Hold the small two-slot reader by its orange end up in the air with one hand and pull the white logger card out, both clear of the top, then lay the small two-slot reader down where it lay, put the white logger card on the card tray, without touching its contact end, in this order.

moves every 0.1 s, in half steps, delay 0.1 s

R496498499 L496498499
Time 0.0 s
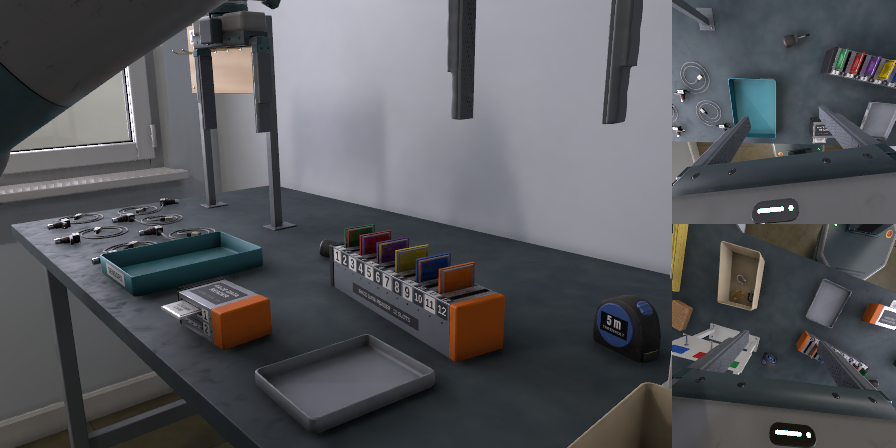C514 R543511382500600500426500567128e510467307 L458520491500600500574500433128e374466501

R485502505500506500500 L492500495503500497500
R468508516500516500500 L484504486506502494500
R447518530500528500500 L475508477512504487500
R428524543500538500500 L466510470517504481493
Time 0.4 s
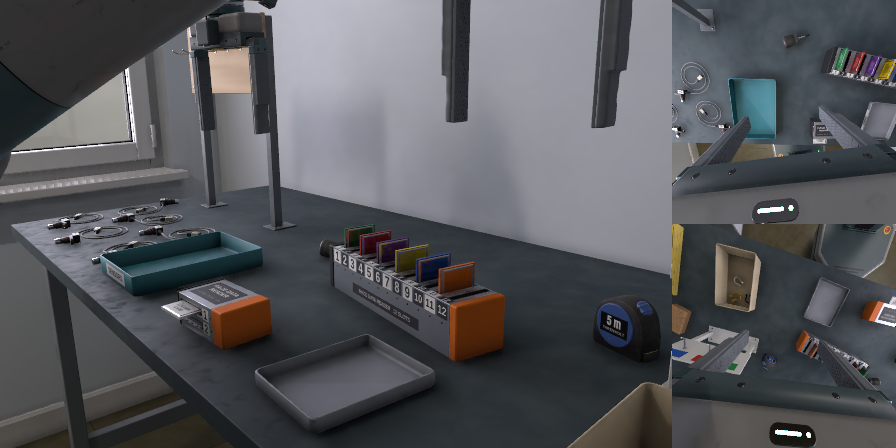C514 R540512383500600500429500571128e510467307 L457521490502600502574500433128e373466502

R416530550500544500500e499484520 L459512464520504478500
R411532554500546500500e496478525 L457514458522506477488
R409534554500548500500e496474529 L456516454522506477500
R409534554500548500500e500480534 L455516452521508475489
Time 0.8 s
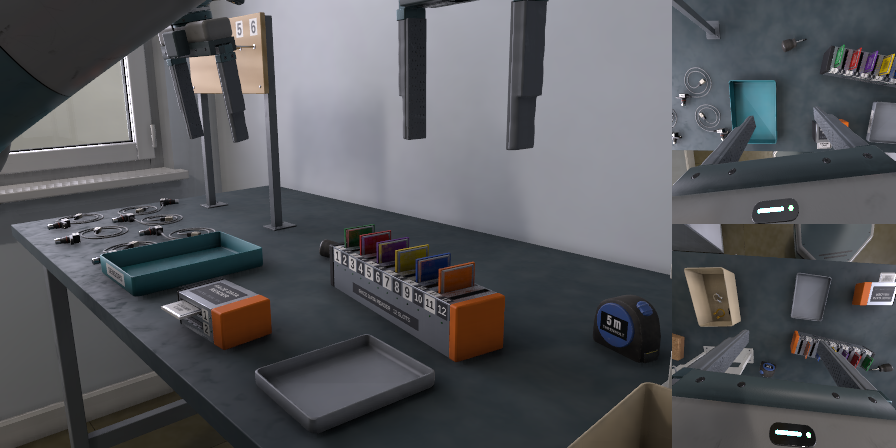C514 R527518391500600499449501586128e509465309 L451523484514598514572500431109e364463505

R409534554503548501500e501484538 L453516453521506475500
R407534555503548501497 L453514453523506475488
R407534555503550501500e503488548 L453514451523506475500
R407534555501550502496e507492555 L453514453523508475488
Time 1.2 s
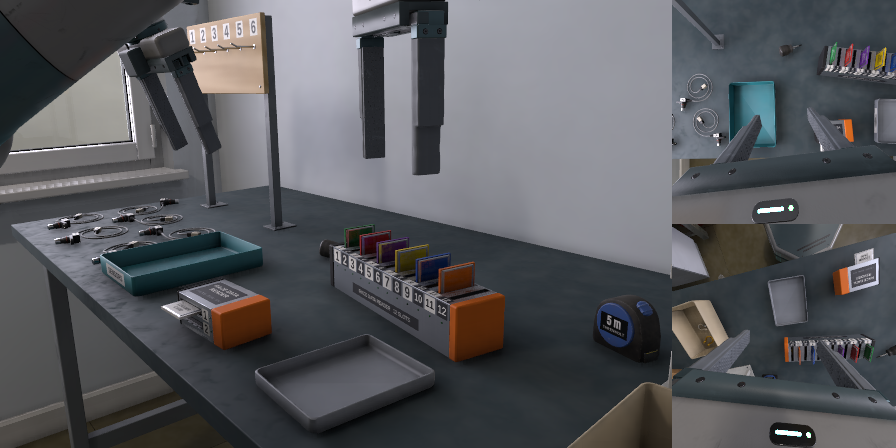C514 R513524400501600500474500597125e509462314 L444526476528592526569499428086e355460506

R407534555501550502500 L454514455522508477500
R409534554501548502497 L457512458520506478500
R409536554501548502500 L463510462517504481500e498480488
R411538554503548501496 L468508469514504484500e502482487
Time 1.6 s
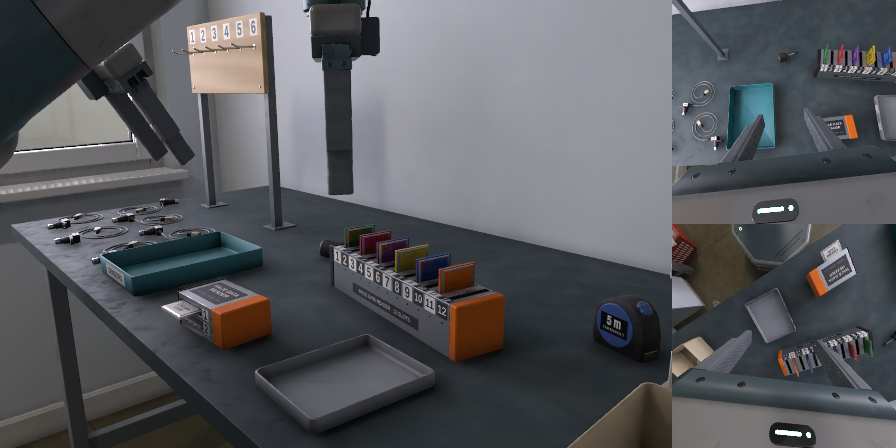C514 R498529409500600499502501600118e509459324 L438528469541584536567500425074e352456504

R410542552502548499500 L477504477509504490500
R412546551500548500497 L486500486506502494497
R416552550501550502500e478470587 L494500494
R420558548501550502496
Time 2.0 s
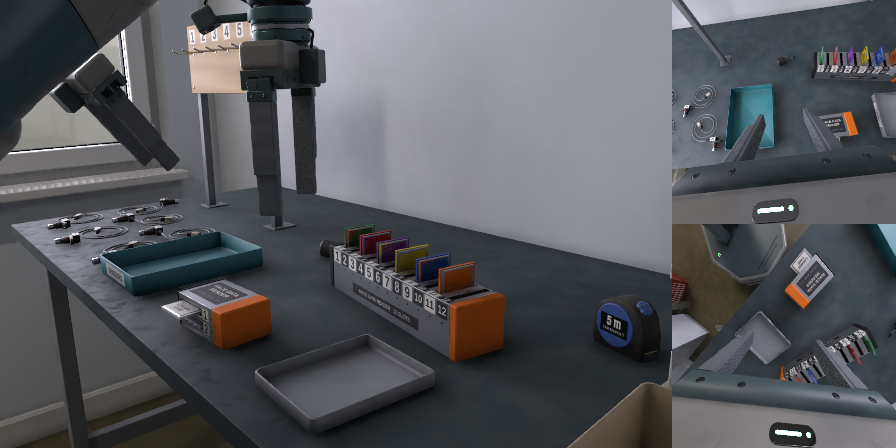C514 R484537418501600499530500596111e506454336 L434529465547579540565500424071e352453502

R425566544503550501500
R431574540502548499500
R443582531502548499500e496514582
R458588524501546502500e513540572 L497498499
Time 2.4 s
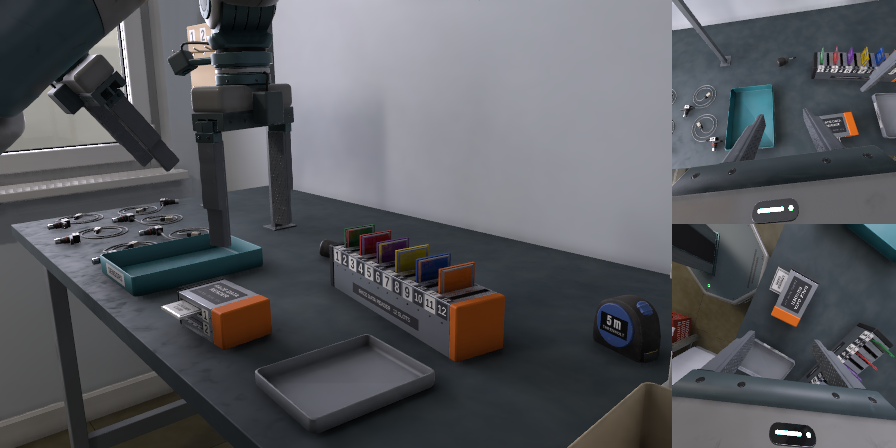C514 R472548425501600499555500583107e502449350 L434529466547579540565500424071e352453502

R471584515503542501500e524552555
R486574507503536501497e521546541
R492552503502524499497
R496530499
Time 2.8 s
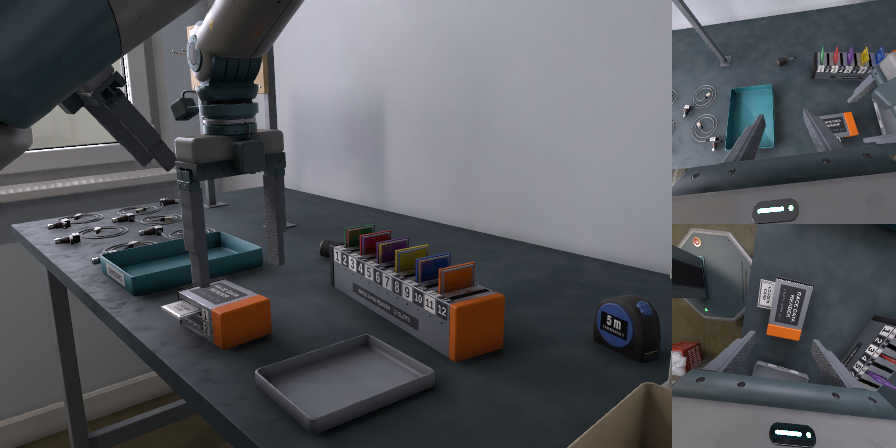C514 R468562428500600500573500568104e504455361 L434529466547579540565500424071e352453502

R497512499500506500500
hold
hold
hold
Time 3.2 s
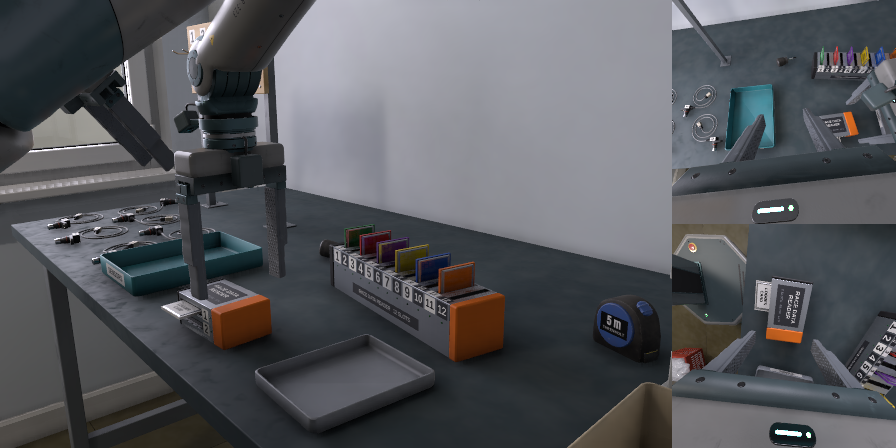C514 R467564428500600500576500565104e505457363 L434529466547579540565500424071e352453502

hold
hold
hold
R497496499
L497498497
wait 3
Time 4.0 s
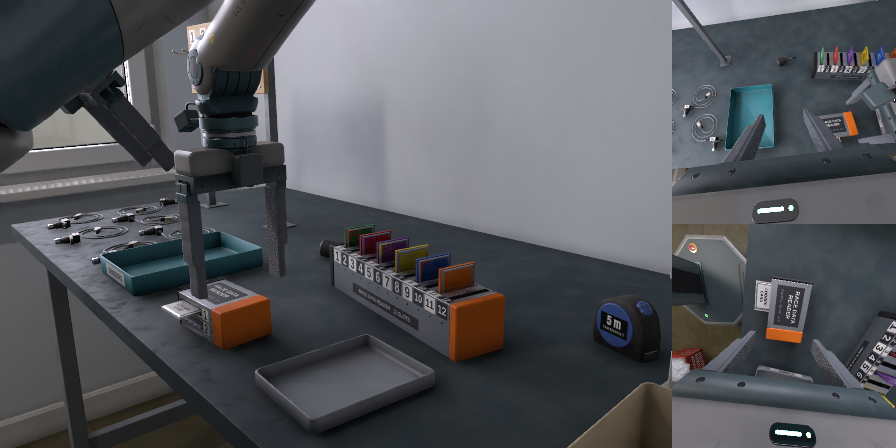C514 R467564428500600500576500565104e505457363 L434529465547579540565500424071e352453502

R497502499
R497520499e515526505
R497542499e526550514
R499564498
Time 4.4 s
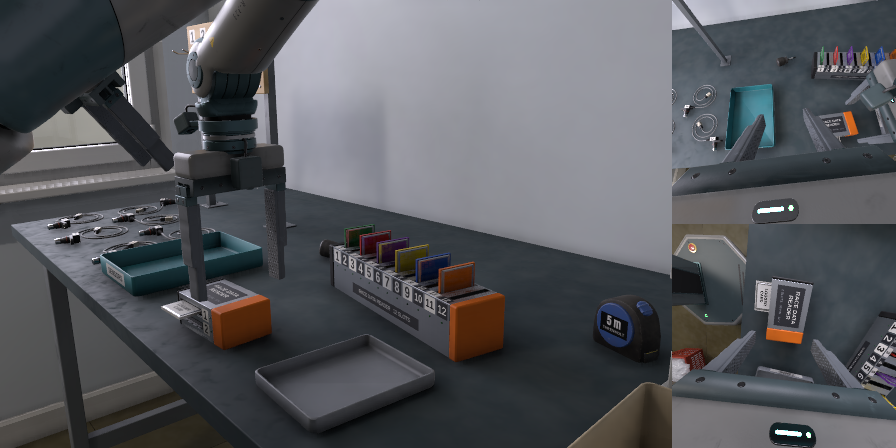C514 R467566428500600500576500565104e505458363 L434529465547579540565500424071e352453502

R499576498
R497570499
R495554498e518548519 L497498499
R497532497
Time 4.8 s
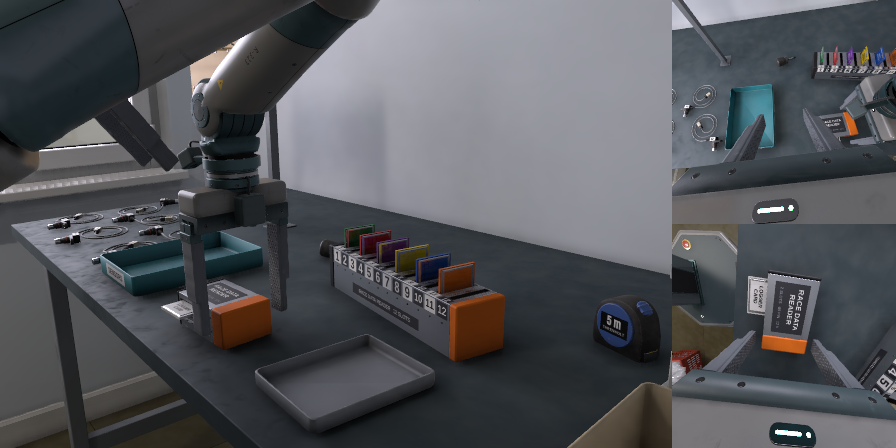C514 R467577428500600499576500565104e509467367 L434529465547579540565500424071e352453502

hold
R499504498
R498500501500500500460
R498498501500500500460
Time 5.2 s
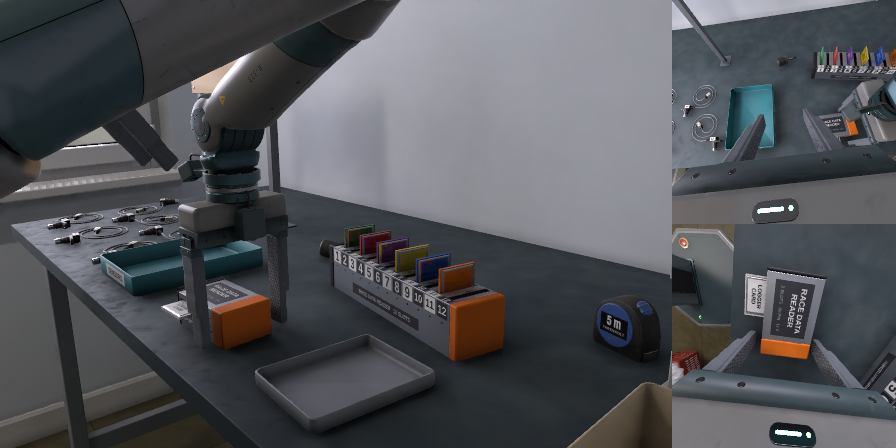C514 R467580427500600500576500565104e511471368 L434529465547579540565500424071e352453502

R498498501500500500460
R497498499500500500460
R499496498500500500490
R499482498502500499490
R499464498502500499490
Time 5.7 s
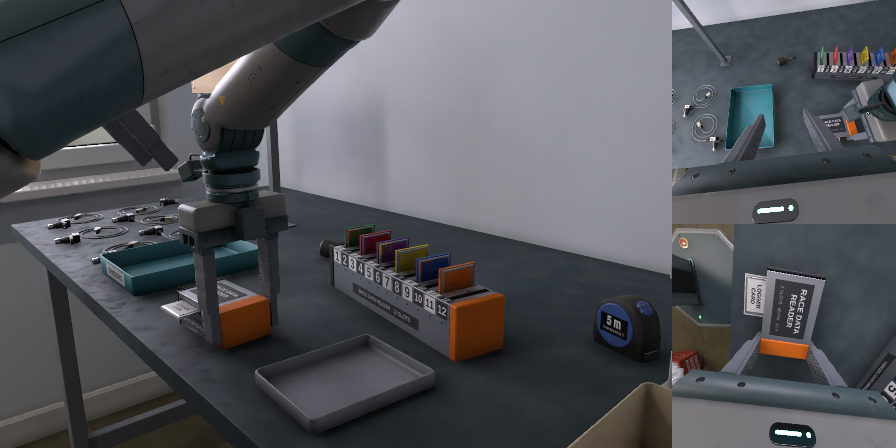C514 R467580428500600499576500565075e510471368 L434529465547579540565500424071e352453502

R498436501
R499414504 L501498496
R509394514e488456466 L515504477
R522388526501500502500e487458471 L534514458
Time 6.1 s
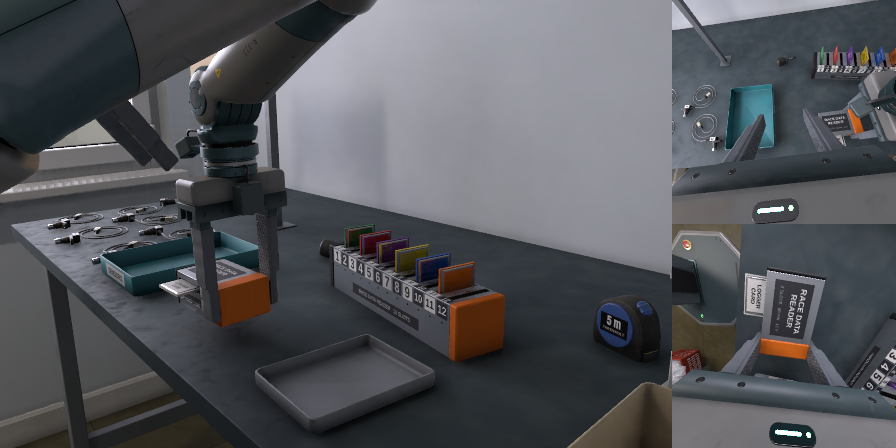C514 R467571428501600500576500565075e510467365 L434529465547579540565500424071e352453502

R541398543e488470485 L556524433
R554418555e492486501 L572532416
R558442560e494498513 L576532411
R555458559e497504520 L569530415
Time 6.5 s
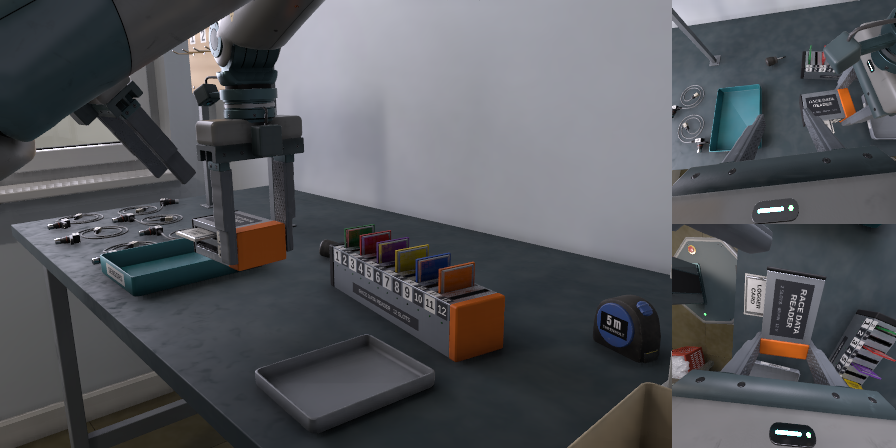C514 R474555435500600499576501565075e508461362 L444533455546579541566500425071e366452496

R546470549e497508522 L555524429
R533478539e499508520 L542518444
R520486525e498506513 L524510468
L511504483
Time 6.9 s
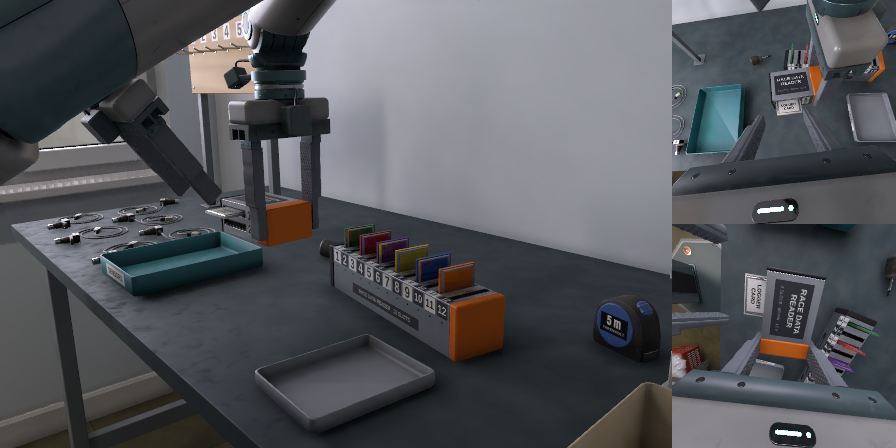C514 R482551443500600499576501565075e507462365 L453538444546579541566500425071e383453486

hold
hold
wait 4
L496498501
hold
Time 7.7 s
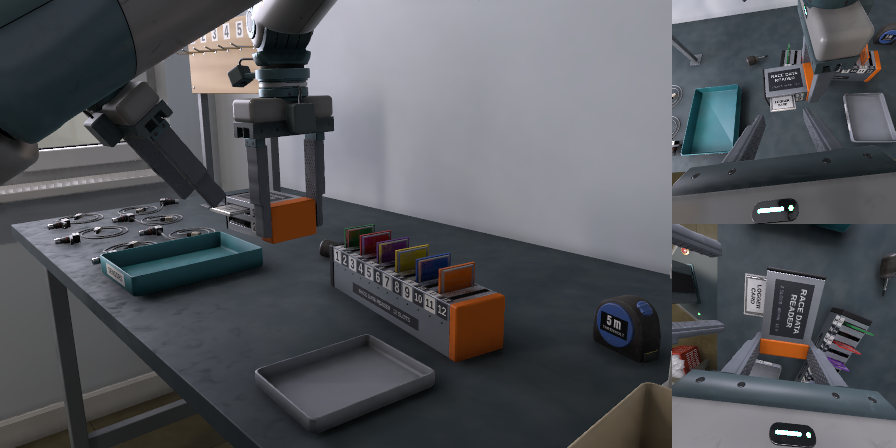C514 R483551444500600500576500565075e507462365 L454538443547579540565500424071e386453485

hold
hold
L508506510
L520516520
L529524528
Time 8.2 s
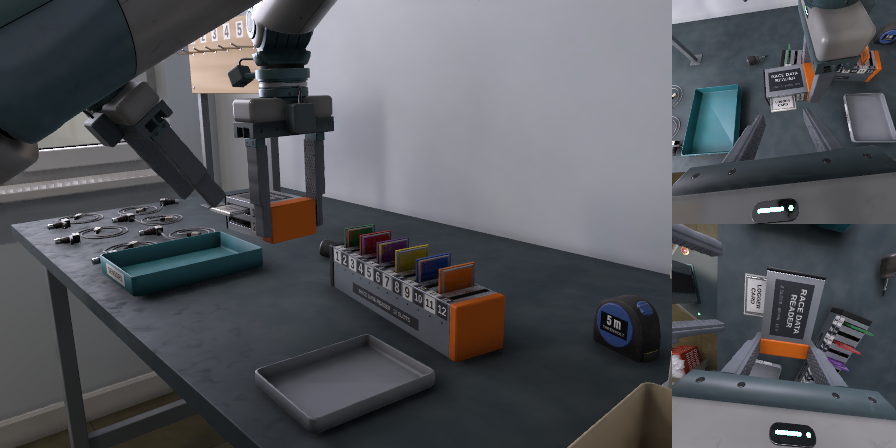C514 R483551444500600500576500565075e507462365 L455538443547579540565500424071e386453485

R496496501 L532526531
L529520526500500500500
L519514518
L510508511
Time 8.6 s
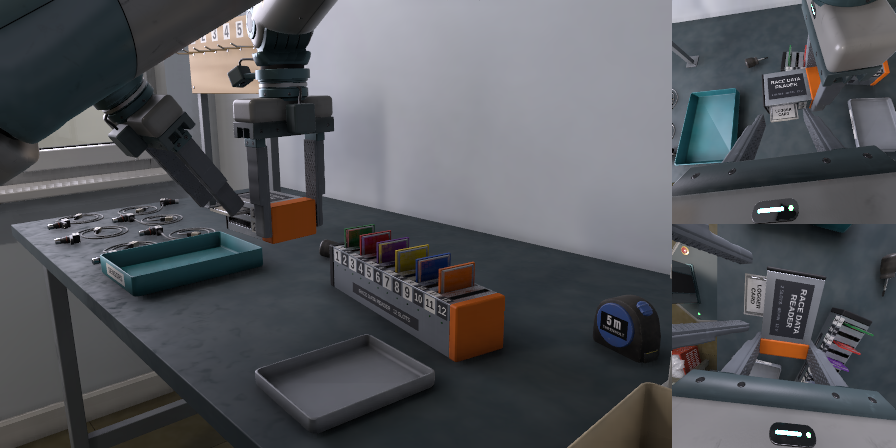C514 R483551444500600500576500565075e507462366 L460543448546579540565500424071e387458488

hold
hold
L497498499500500500460
L497498499500500500460
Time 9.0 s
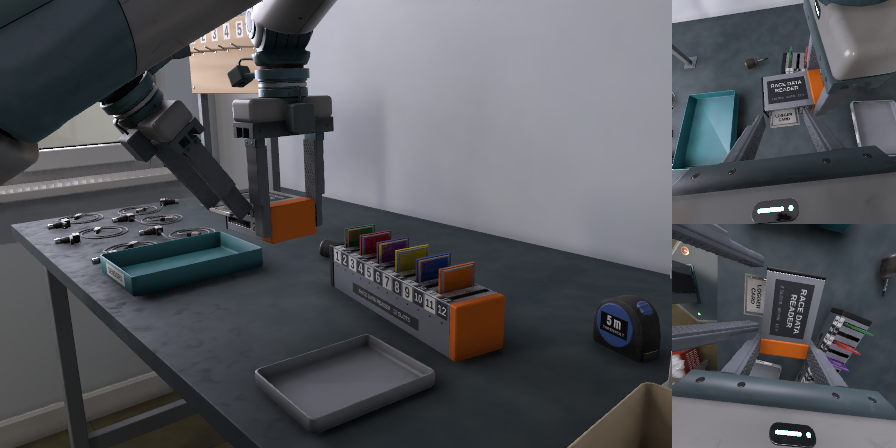C514 R482551444500600500576500565075e507462366 L461544449546579540565500424071e387460488

L497498499500500500460
L497498499500500500490
L497498499500500500490
L492498495500500500490
L485498488
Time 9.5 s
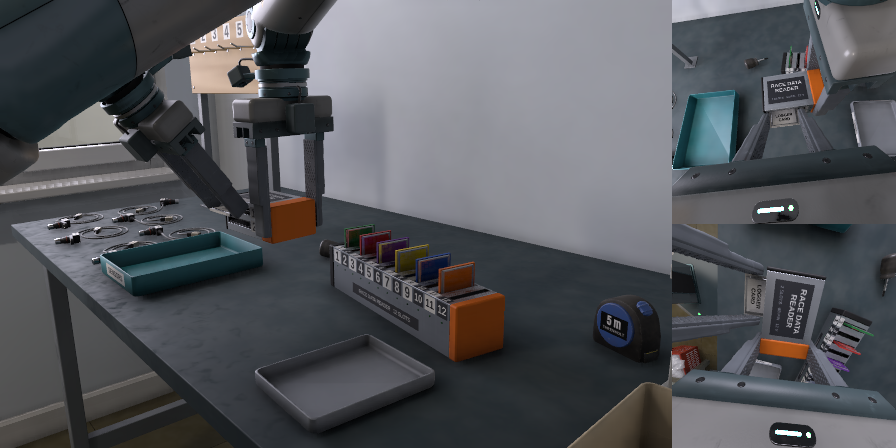C514 R482551444500600500576500565075e507462366 L461544449546579540566500425053e388459488

L476498481
L466498472
L455498463
L446498458e501482485
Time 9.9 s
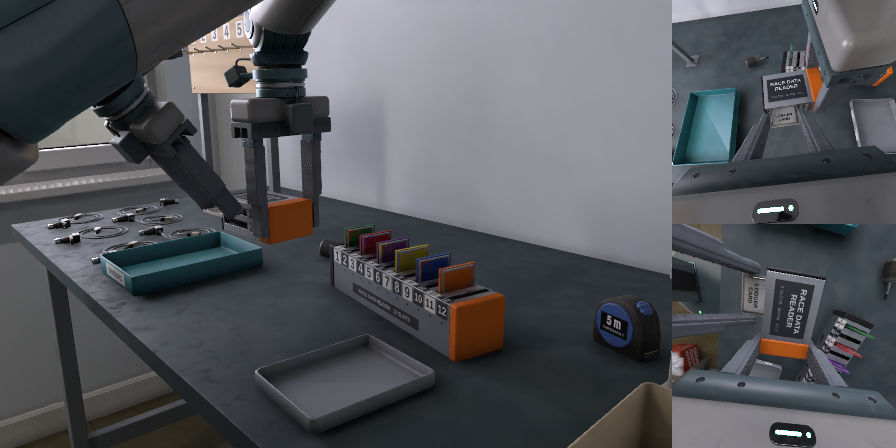C514 R482551444500600500575500567075e507462365 L459544447547578541566500425053e388459487

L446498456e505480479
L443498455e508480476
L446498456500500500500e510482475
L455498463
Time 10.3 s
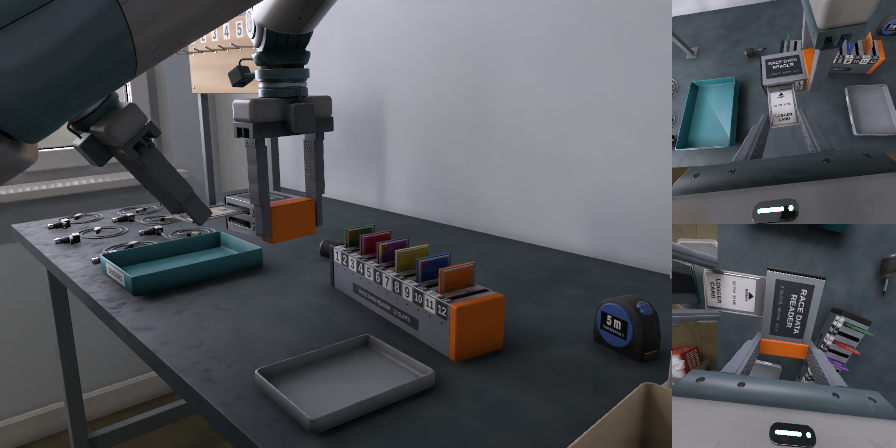C514 R482551444500600500576500565075e507462365 L450544439547579540565500424053e389455484

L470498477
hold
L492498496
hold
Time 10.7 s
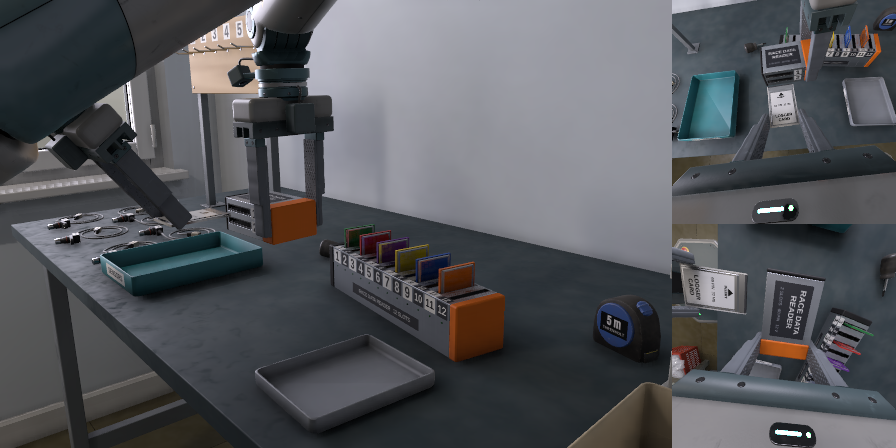C514 R482551444500600500576500565075e507462366 L446544436546579540565500424053e390453480

hold
R484504485 L477498483
R468516469 L461498469
R447534449 L452498462
R434548435 L457496464
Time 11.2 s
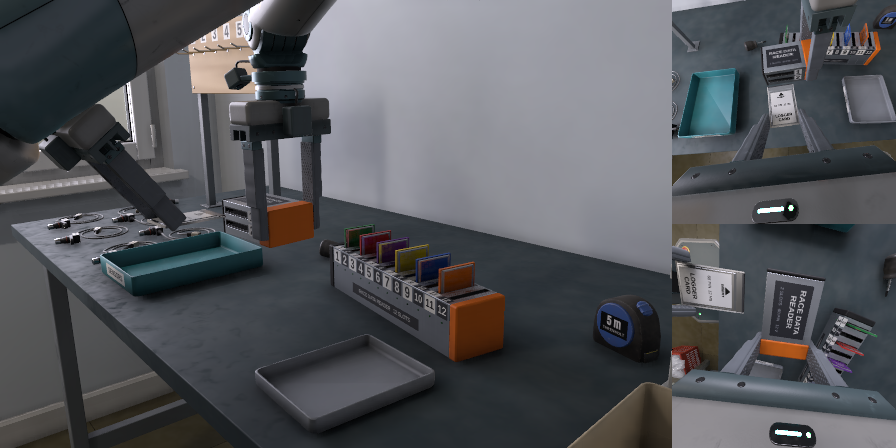C514 R481552442500600500576500565075e507462365 L443544434546579540565500424053e391452479

R433566433e510512492 L470498477
R438580440e510520505
R453586453e511532517
R467586467e513538523
